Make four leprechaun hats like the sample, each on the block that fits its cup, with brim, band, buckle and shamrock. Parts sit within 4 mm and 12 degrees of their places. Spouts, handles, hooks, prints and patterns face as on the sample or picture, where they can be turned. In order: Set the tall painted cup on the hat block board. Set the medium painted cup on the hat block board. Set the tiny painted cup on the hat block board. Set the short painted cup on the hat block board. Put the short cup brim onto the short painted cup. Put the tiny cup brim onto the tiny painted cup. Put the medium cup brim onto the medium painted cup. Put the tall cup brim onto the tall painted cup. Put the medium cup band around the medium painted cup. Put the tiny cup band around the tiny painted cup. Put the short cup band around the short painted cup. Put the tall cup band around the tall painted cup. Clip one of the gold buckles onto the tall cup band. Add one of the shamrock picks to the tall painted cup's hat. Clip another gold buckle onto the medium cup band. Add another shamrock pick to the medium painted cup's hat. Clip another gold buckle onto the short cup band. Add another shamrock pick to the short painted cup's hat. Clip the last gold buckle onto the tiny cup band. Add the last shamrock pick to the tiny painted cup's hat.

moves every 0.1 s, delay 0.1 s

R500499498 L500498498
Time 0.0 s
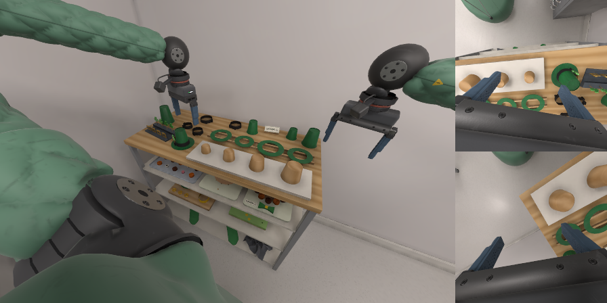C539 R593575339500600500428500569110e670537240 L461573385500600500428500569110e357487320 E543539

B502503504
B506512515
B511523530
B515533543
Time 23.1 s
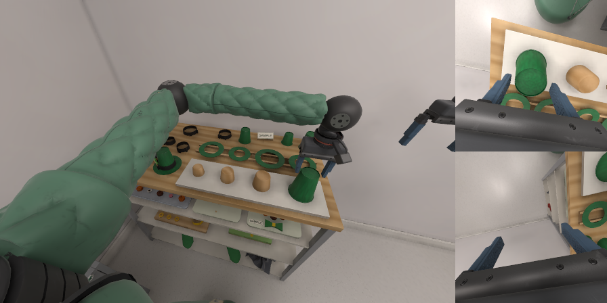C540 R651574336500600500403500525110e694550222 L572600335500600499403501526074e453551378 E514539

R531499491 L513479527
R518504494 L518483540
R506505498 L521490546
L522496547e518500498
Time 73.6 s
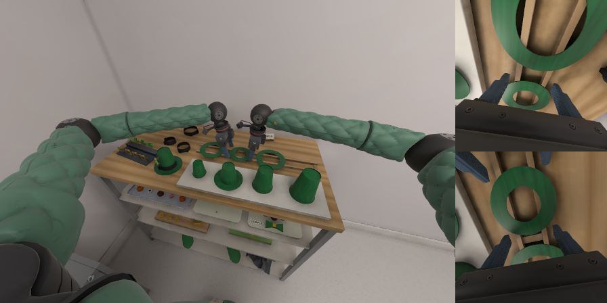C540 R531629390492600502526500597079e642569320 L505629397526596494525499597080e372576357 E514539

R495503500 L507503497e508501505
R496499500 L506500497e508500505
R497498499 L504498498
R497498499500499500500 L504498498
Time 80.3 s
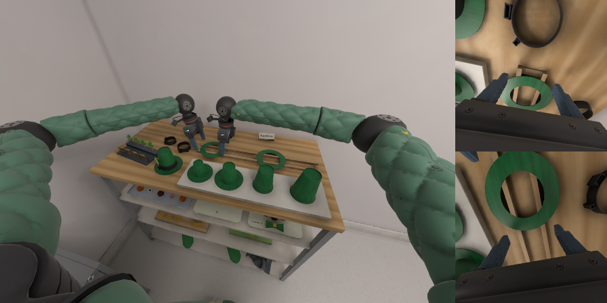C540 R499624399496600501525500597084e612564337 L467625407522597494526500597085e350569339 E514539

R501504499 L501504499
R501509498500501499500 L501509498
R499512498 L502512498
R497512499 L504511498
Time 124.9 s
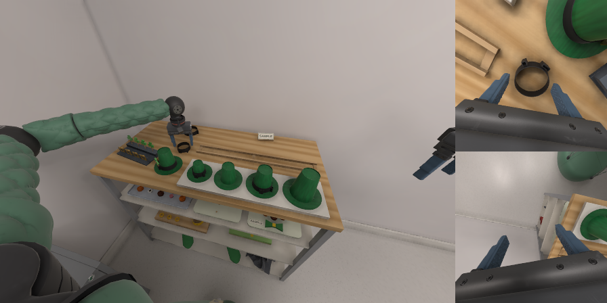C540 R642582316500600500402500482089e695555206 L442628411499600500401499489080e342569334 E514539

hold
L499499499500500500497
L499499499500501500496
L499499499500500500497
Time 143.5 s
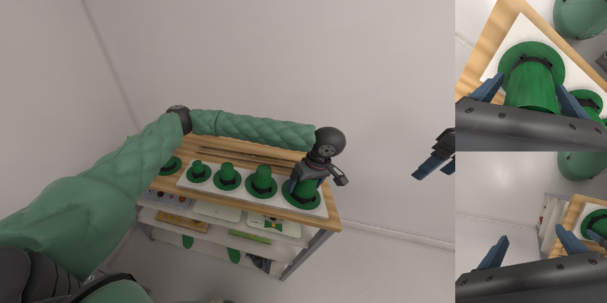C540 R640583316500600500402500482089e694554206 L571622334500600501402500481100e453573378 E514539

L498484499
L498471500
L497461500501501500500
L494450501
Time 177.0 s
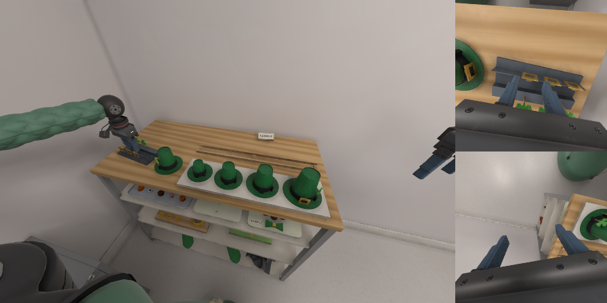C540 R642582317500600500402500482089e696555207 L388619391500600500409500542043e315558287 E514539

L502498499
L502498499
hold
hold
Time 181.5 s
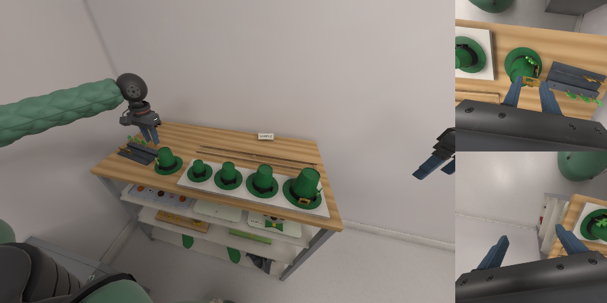C540 R642582317500600500402500482089e696555206 L427597375499600500407499538033e322559304 E514539

L554499478e524502542
Re500500504 L555499477500498500500
L555498477500498500500
L554498478
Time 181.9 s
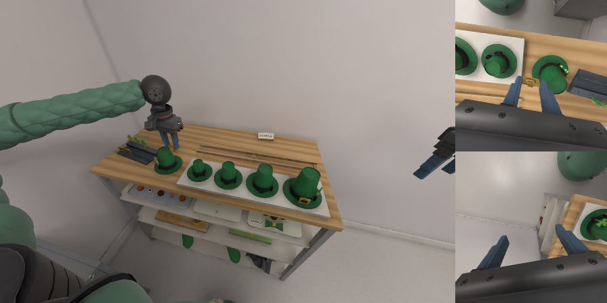C540 R642582317500600500402500482089e696555206 L449597366499600499406499535033e331559321 E514539

L553499478499498499500
L553498478
L554498477499498500500
L554499477500498500500e550501546
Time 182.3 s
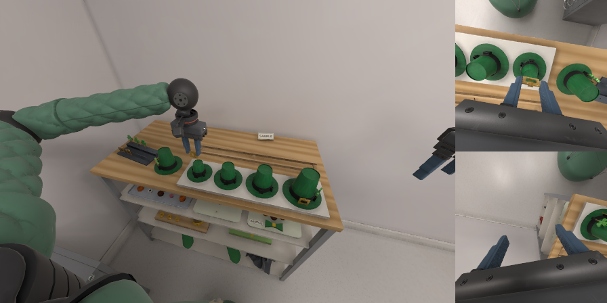C540 R642582317500600500402500482089e695555206 L472597356499600498406500533033e346560339 E514539

L553499478500498499500e552499542
L554498477e557500541
Re500498505 L554498477499498499500e560500539
L552499478
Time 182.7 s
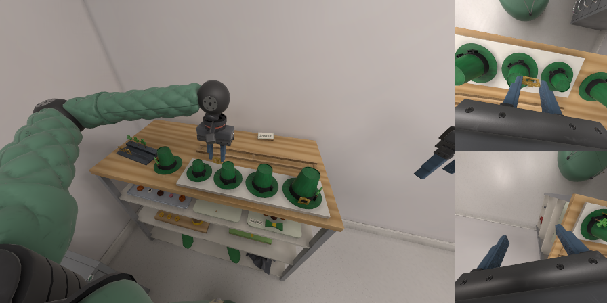C540 R642581316500600500402500482089e695554206 L495595347499600498405500531033e368559357 E514539

L553499478500498500500
L552502478500498500500
L551506479
L548515480499499499500
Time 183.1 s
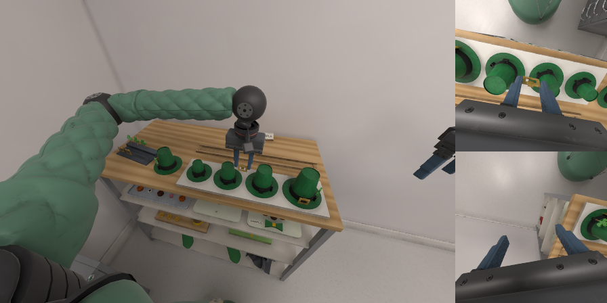C540 R641582316500600500402500482089e695554206 L517597338499600498404499527033e394559371 E514539

L538526484500499499500e544515513
L525532489500499499500
L512529493
L504521497
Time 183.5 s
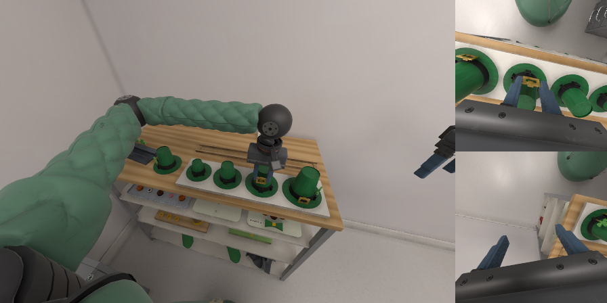C540 R641581316500600500402500482089e694554206 L530606333499600497404500526033e413563376 E514539

L499510499
L499502499
L499499499
hold
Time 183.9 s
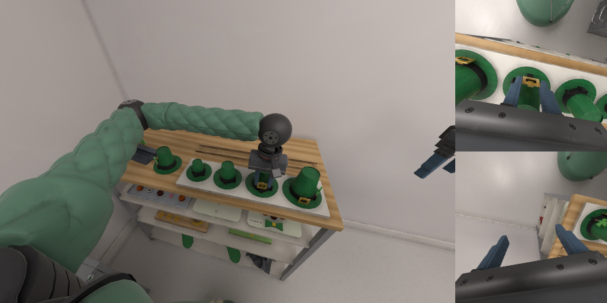C540 R641581316500600500402500482089e695554206 L532612332500600497404500526033e415567376 E514539

hold
hold
L498499500
L497499500
hold
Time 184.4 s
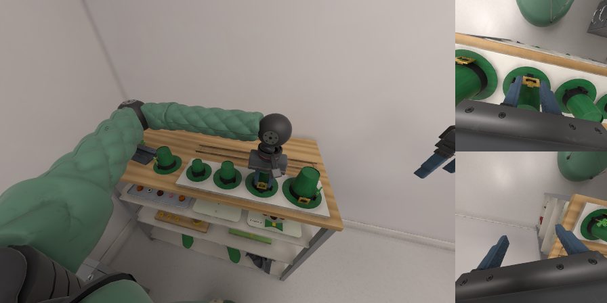C540 R641581316500600500402500482089e695554206 L532612332500600497404500526033e414567376 E514539

hold
hold
L500505499
L501511500
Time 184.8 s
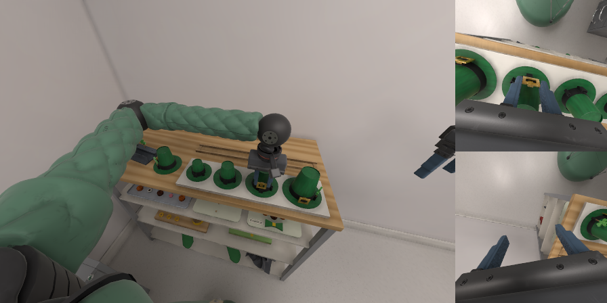C540 R641581316500600500402500482089e695554206 L531612332500600497404500526033e414567376 E514539

L500513500
L499512500
L499511499
L499509499
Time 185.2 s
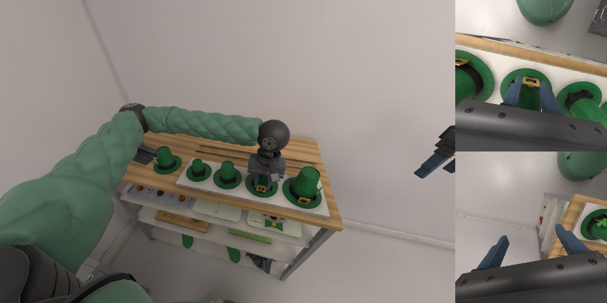C540 R641581316500600500402500482089e695554206 L532617332499600497404500526033e414570376 E514539

L499506500
L499505500
hold
hold
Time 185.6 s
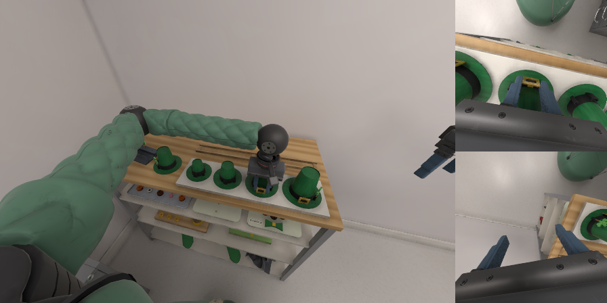C540 R641581317500600500402500482089e695554206 L532620332500600497404500526033e414572376 E514539

hold
L499500499501499500510
hold
L499500499500500500500
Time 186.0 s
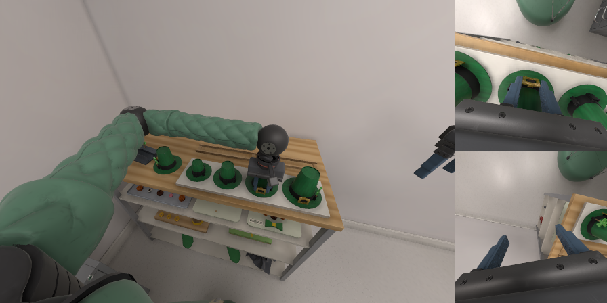C540 R641581317500600500402500482089e695554206 L532620332500600498403500526033e414572376 E514539

hold
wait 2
L499498499
hold
L499498499
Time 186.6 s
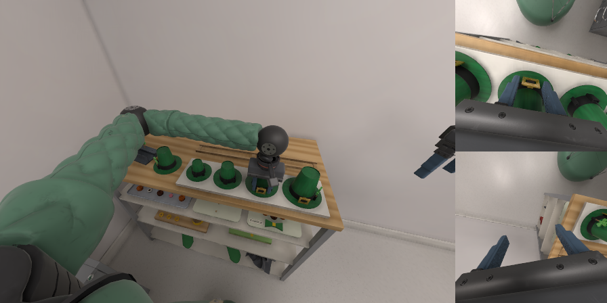C540 R641581316500600500402500482089e695554206 L532620332499600498403500526043e414572376 E514539

hold
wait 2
L499493499
L499485499
L498475500
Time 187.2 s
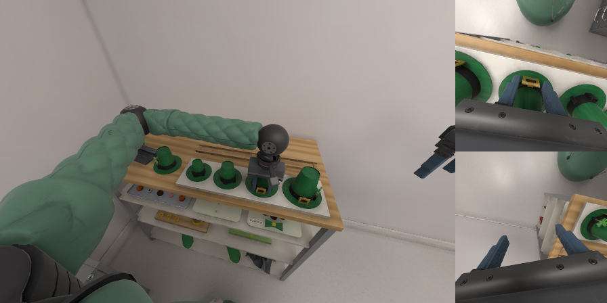C540 R641581316500600500402500482089e695554206 L532619332499600498403500526043e414572376 E514539

L495466501
L489459504e490476500
Re500498504 L482455508500501500500
L471461513
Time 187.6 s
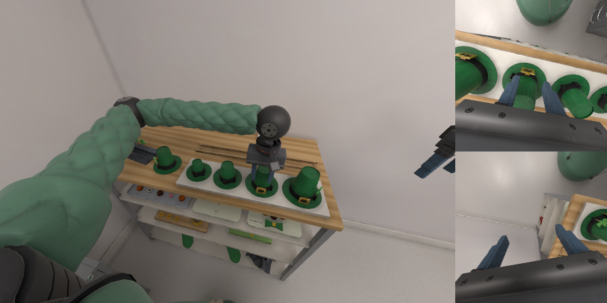C540 R641581316500600500402500482089e694554206 L529604334500600498403500526043e412564376 E514539

L462470518500501500500
L455485521500501500500
L453494523500502500500
L451500524
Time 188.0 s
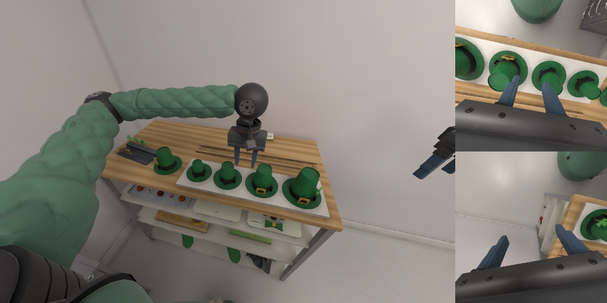C540 R641582316500600500402500482089e695554206 L516595340500600498404501527043e395558371 E514539

L449502526499502501500
L449503525
L450503525500502500500
L449503525500502500500
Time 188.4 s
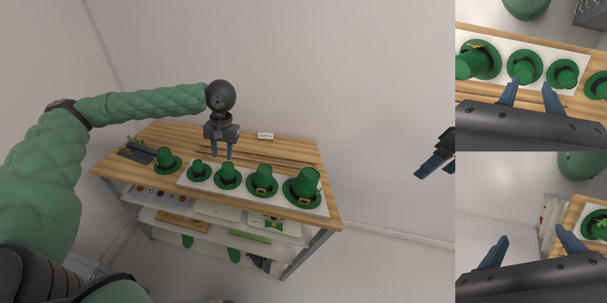C540 R641582316500600500402500482089e695554206 L496596351499600497405500530043e372560360 E514539

L449503525e457500467
L450502525500501501500
L449502526501502501500
L449503525
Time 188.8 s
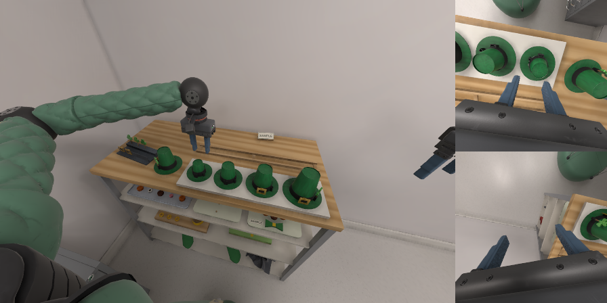C540 R642581316500600500402500482089e695554206 L473598364499600496405500532043e353560346 E514539

L450503524500502500500
L450503524
L450503525500502500500e475498470
L449503526
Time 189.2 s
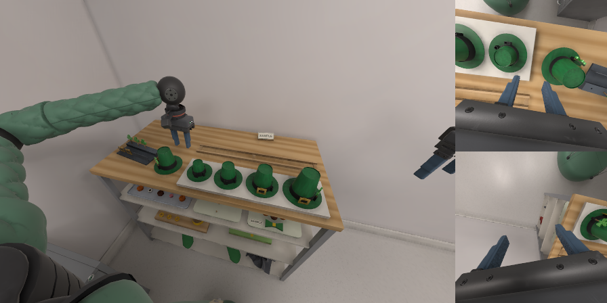C540 R642581317500600500402500482089e695554206 L453600374499600496406501535043e339561331 E514539

L450502525500502501500
L450504524
L451504524500502500500
L449504525
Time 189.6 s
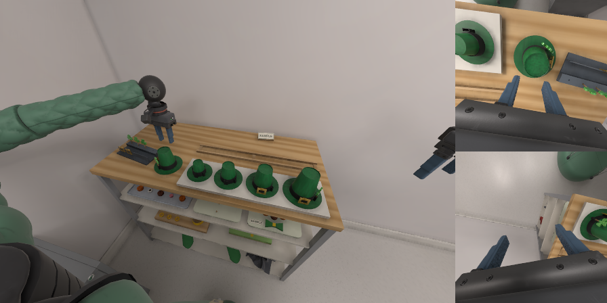C540 R642581317500600500402500482089e696554206 L432601385499600496407500537043e330560319 E514539

L450505525501502501500
L450506525
L452507524500502501500
L455509522e495498492
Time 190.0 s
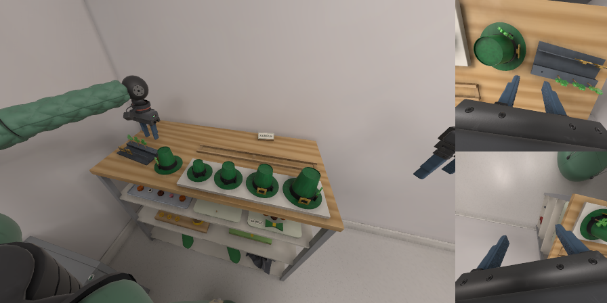C540 R642581317500600500402500482089e696555206 L411604396498600496408500540043e324561309 E514539

L458510521500501500500
L471510514
L483510508
L493505503
